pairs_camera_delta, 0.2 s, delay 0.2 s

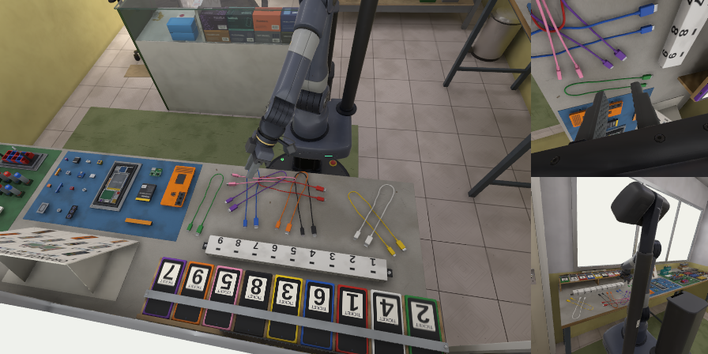R -51 -20 910, -40 70 59, 17 69 -70, 30. Base. Camera 908, -8 -54 -84

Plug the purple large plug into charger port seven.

position x=-9 y=+30 z=+20 rotation rx=+5.7 ry=-19.4 rz=-8.3 | base forward=+0 left=+0 turn_left=+0.0
